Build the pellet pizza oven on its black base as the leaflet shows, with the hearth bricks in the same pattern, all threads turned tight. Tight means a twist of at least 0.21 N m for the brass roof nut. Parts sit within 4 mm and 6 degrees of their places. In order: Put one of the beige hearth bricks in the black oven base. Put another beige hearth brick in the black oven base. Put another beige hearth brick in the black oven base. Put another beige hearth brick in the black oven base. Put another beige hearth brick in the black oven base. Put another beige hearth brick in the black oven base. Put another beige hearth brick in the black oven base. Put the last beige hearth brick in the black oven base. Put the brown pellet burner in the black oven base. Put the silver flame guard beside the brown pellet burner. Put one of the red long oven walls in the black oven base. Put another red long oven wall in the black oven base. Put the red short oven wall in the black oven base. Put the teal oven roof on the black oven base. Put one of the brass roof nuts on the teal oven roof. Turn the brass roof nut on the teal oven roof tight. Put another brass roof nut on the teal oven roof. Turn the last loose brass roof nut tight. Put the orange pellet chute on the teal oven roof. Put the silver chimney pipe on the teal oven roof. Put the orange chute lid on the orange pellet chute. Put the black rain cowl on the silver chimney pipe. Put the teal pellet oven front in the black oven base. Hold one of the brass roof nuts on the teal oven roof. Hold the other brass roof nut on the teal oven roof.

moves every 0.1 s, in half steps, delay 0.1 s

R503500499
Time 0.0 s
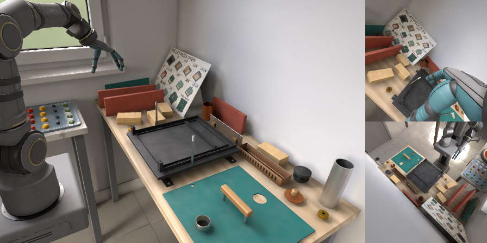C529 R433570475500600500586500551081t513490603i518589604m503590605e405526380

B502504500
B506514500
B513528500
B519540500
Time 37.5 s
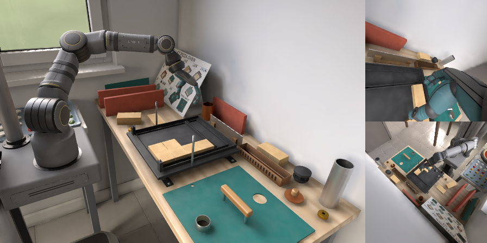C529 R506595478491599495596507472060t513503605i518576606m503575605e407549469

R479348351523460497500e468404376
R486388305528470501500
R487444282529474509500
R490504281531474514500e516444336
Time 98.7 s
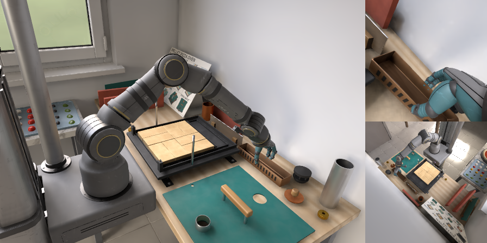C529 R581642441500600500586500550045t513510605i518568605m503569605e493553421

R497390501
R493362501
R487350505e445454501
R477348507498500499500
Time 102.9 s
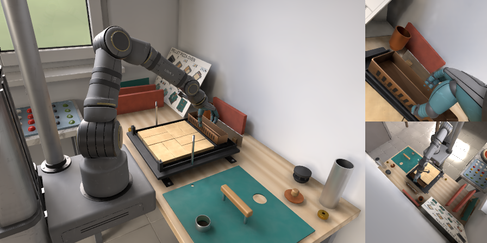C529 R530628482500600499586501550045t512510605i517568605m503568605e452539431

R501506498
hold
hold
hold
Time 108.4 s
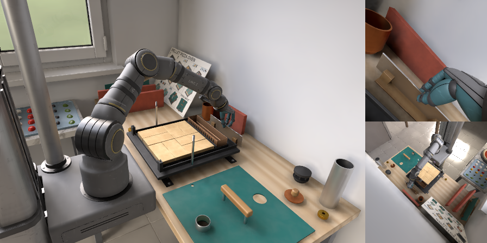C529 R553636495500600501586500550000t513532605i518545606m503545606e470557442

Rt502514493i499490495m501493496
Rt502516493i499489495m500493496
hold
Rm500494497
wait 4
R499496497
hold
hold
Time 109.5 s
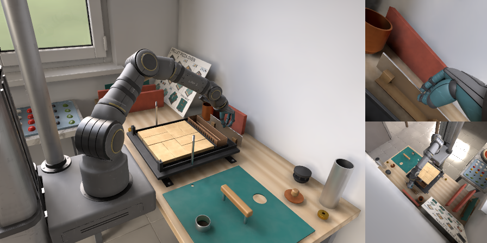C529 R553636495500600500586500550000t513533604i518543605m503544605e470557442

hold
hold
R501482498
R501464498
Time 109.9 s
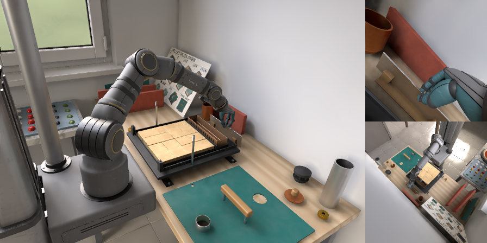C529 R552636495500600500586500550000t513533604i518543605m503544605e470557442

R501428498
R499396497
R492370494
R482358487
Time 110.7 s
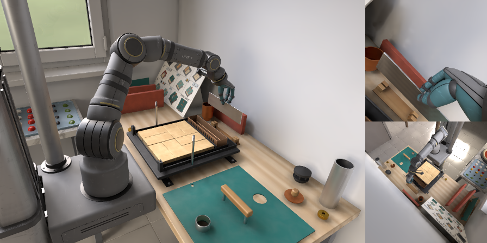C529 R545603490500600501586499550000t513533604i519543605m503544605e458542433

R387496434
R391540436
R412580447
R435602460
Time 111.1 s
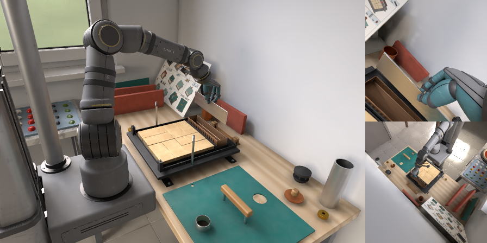C529 R528605481500600501586499550000t513533604i519543605m503544605e447533421

R460604476
R480590487
R493560492
R498532495
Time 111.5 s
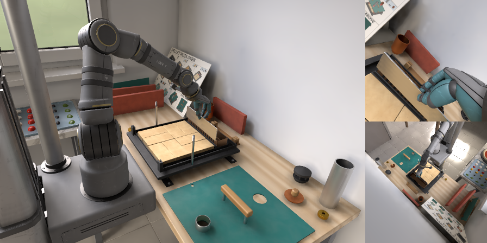C529 R523619478500600501586500550000t513533604i519543605m503544605e446533421

hold
hold
hold
hold
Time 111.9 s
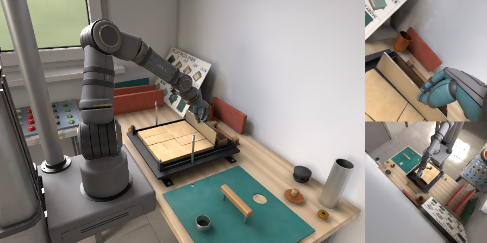C529 R522622477500600500586500550000t513533604i519543605m503544605e447534423

hold
hold
R503498499
hold
hold
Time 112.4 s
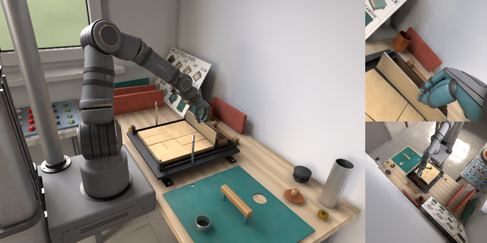C529 R523622477500600500586500550000t513533604i519543605m503544605e447534423

hold
R503500499502498496500
R504502500505496494500
R504502500505496494500
R502500501504496495500
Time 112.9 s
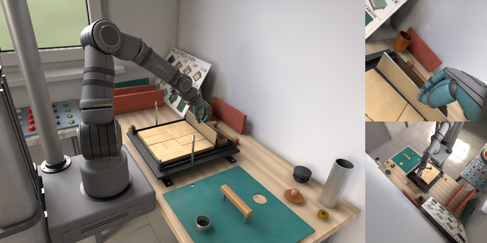C529 R523623478502600502586497551000t513533604i519543605m503544605e448534422

hold
hold
hold
hold
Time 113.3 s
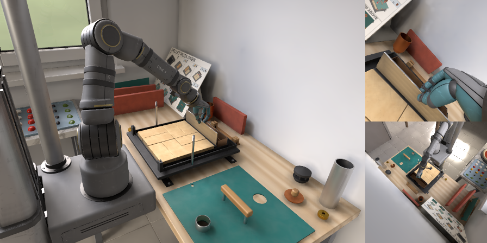C529 R523623478503600503585495552000t513533604i519543605m503544605e448533422

R501502498
R502508496
R502510496
R503510499
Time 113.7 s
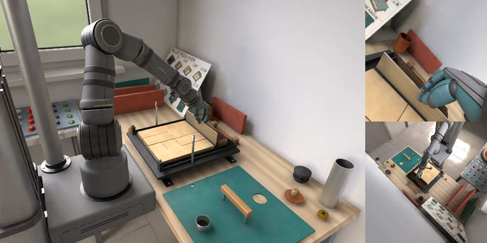C529 R523623478503600503585495552000t513533604i519543605m503544605e448534422

hold
R503502499i498489495m501495498
hold
R501498498
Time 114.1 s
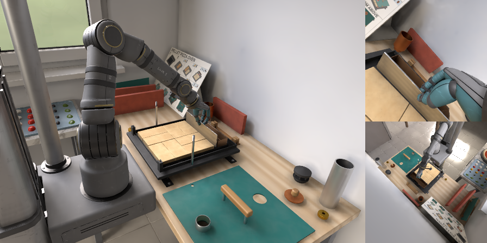C529 R523625478503600503585496552000t513533604i518543605m503544605e449534422

hold
hold
R501508498
R501518498
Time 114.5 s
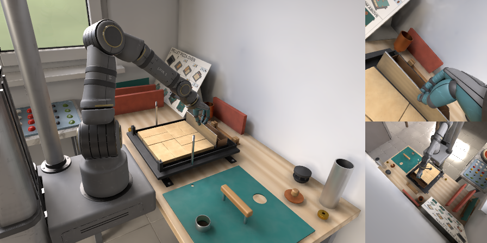C529 R523625478503600503585495553000t513533604i517544605m504544606e449534422

R501518498
hold
hold
hold
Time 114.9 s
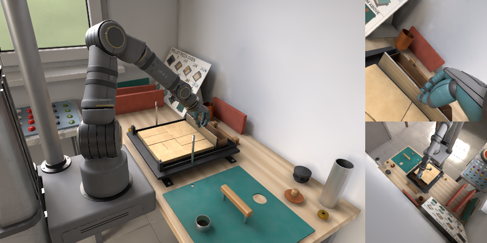C529 R523628478503600503585495553000t513533604i517544605m504544606e450534423

hold
R501500498t501508498i500494498m500497499
Rt500499500i500499500m500499500
Ri500501500m500501500
Rt500499500i500502500m500502500
Rt500499500i500503500m500503500
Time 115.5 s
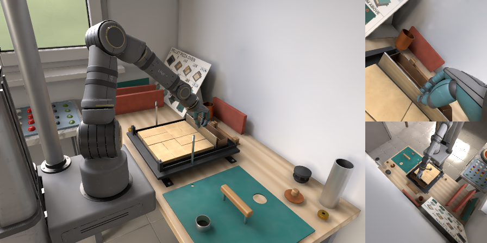C529 R523628478504600503585495553001t513531605i517544606m504544606e450534423

R503500499t500498500i500503500m500503500
Rt500495500i500506500m500507500
hold
Rt500498500
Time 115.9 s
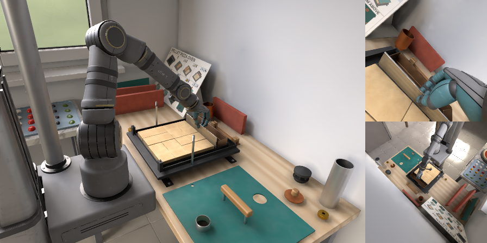C529 R523628478503600503585495552009t513528605i517549605m504550606e451534423

hold
R501488498
R501472498
R495446506500492500500
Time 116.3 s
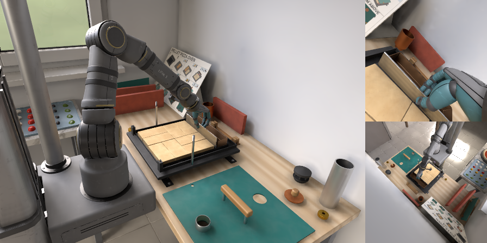C529 R523627478503600503585496552013t513527605i517552606m504553606e450534423

R483422519500476500500
R461414542498458499500t500495500i500505500m500504499
R438424564497446501500t500491500i500509500m500508499
R418446586497440501500
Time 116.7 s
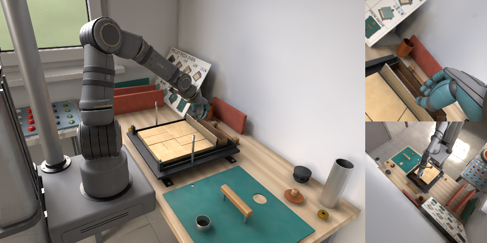C529 R521618480503600503579495561015t513526605i517553606m504553606e449531417

R406468598499438502500
R401482604499436502500e507506514
R397492607499436502500
R396496609499436502500
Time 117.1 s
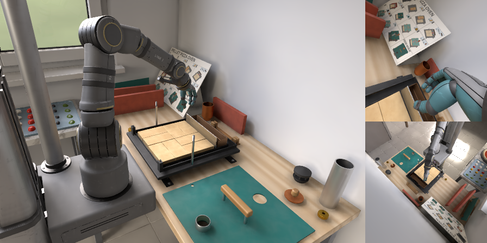C529 R505611496502600502552497585030t513518604i517561606m504561605e451531416

R396498609499436502500
R396500609499436502500
R397500607499436502500
R395500606499438502500
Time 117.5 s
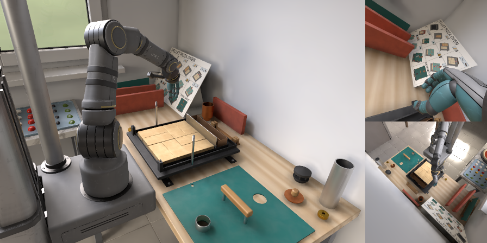C529 R488610514501600501519499598030t513518604i517561606m504561605e452535424

R397500607499438502500
R398502605499438502500
R401502603500438500500
R411508592500444500500
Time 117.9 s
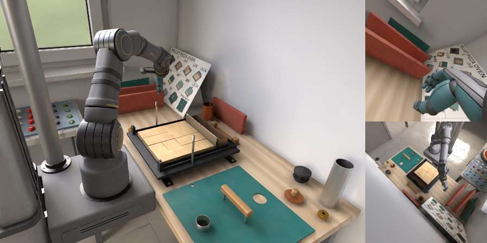C529 R472611531500600500485500599030t513518604i517561606m504561605e454544436

R424514578500452500500
R447514555502466501500
R470510533502480501500
R487504514502490501500
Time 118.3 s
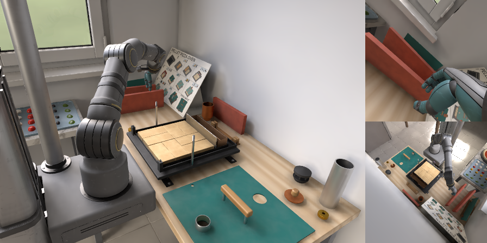C529 R460613543501600500461501592030t513518604i517561606m504561605e455555445

hold
hold
hold
hold
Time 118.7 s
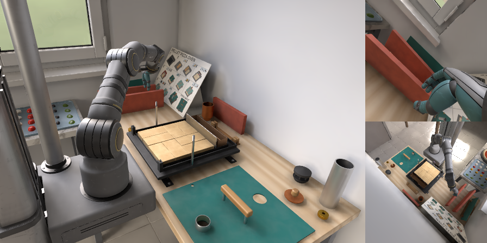C529 R459613544500600500458500591030t513518604i517561606m504561605e455556445

B499504500
B496514500
B491529500
B487542500
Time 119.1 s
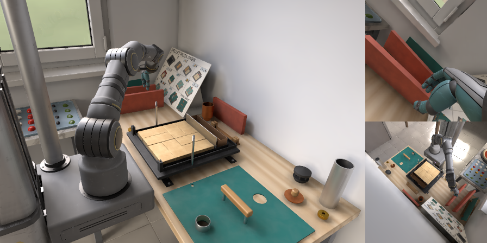C529 R455613547500600500458500591030t513518604i517561606m504561605e451556449

B484552499
B483556499
B483556499
B485550500
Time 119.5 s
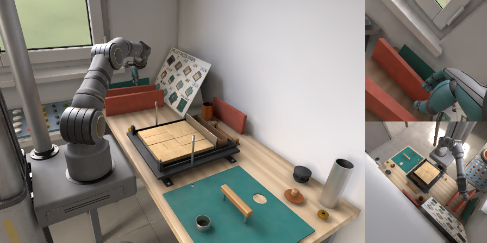C529 R440613562500600500459500591030t513518604i517561606m504561605e438556461

B488540500
B492527500
hold
hold
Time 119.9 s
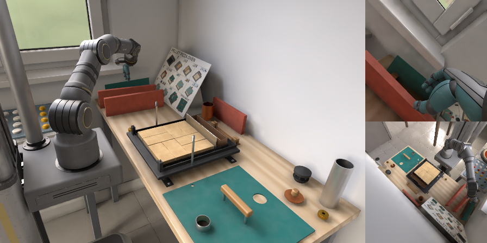C529 R428613573501600500459500591030t513518604i517561606m504561605e424555474

hold
hold
hold
hold
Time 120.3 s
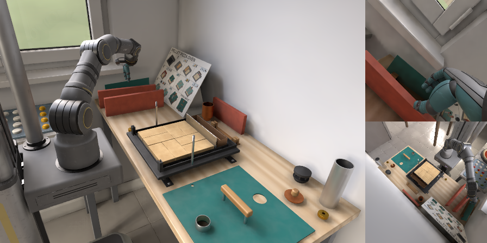C529 R428613572500600500459500591030t513518604i517561606m504561605e425556473

hold
R501500498
R499504497
R499518497
R499532497
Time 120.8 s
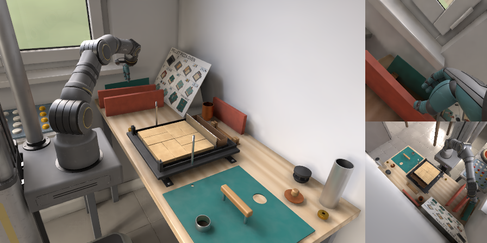C529 R428614572500600500459500591030t513518604i517561606m504561605e425556473

R501530498
hold
hold
hold
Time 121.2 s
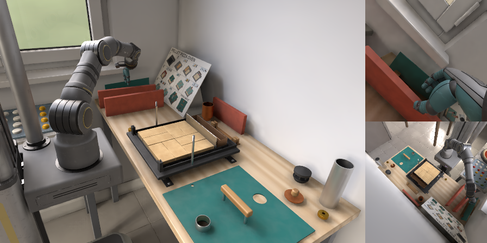C529 R428618572500600500459500591030t513518604i517561606m504561605e425556474

hold
R501512498499500502500
R501526498
R501538498
R501540498
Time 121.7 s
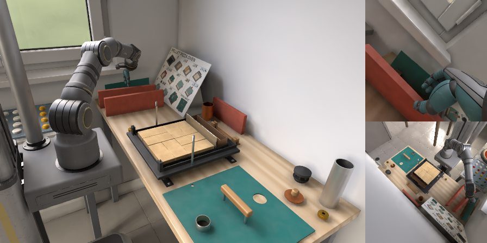C529 R428621572500600500459500591030t513518604i517561606m504561605e425557474

R501536498
R501530498t500503500i500496500m500498500
R501520498t500506500i500494500m500496500
Ri500494500m500496500
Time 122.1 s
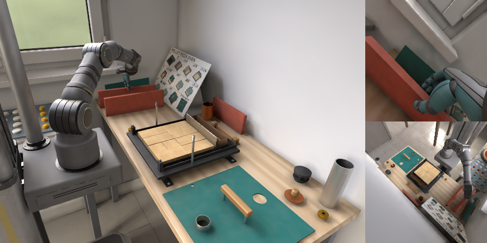C529 R428626572500600500459500591027t513519605i517559606m504560605e426559475

Rt500505500i500494500m500496500
Rt500504500i500494500m500496500
Rt500504500i500494500m500496500
Rt499500500i500499499m500496500
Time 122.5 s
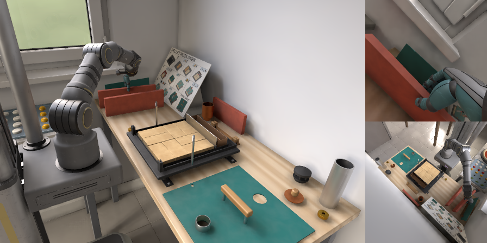C529 R428627572500600500459500591016t513525605i517553606m504555605e426559475

Rt500499500m500496500
Rt500502499i500498499m499500500
Rt501508498i500493499
Rt501514496i500490498m500498499
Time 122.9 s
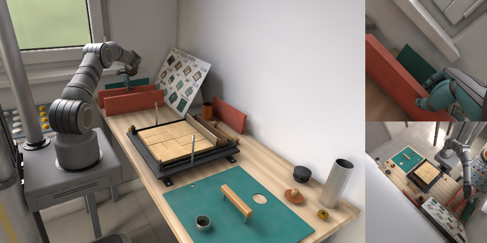C529 R428627572500600500459500591016t513524605i517552605m503553605e426559475

Rt501517495i500487496m501495498
hold
Rt501515495
hold
R501496498
R501480498
R501458498
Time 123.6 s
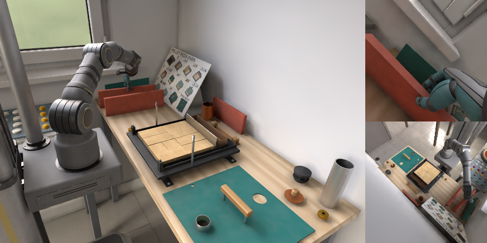C529 R428627572500600500459500591013t513526604i519551606m504552605e426559475

R502426496
R506400492500498500500
R516378479
R529372465500496500500
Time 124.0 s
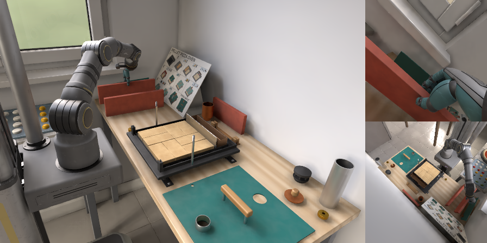C529 R429615571500600499458500591013t512526604i519551606m504553605e425555473

R545378443
R559394426500496500500
R574418408
R581438398500496500500t503515495i498488496e514438430
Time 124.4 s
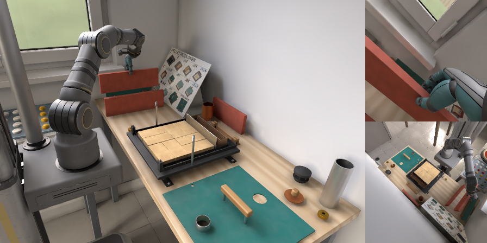C529 R435599563500600500457500590013t512526604i519551606m504553605e427548467

R586456391e514444430
R588466390500496500500e512454433
R591470389
R592472388499496502500
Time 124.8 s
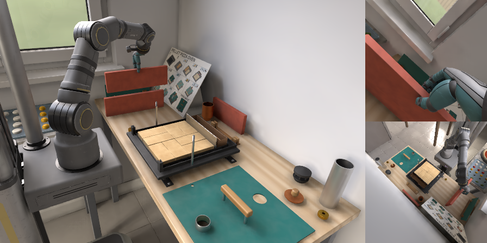C529 R451592545500600500455500589013t513526604i518551606m504552605e430537453

R590472387
R590472387498496499500
R589472389498496499500
R589472389498496499500
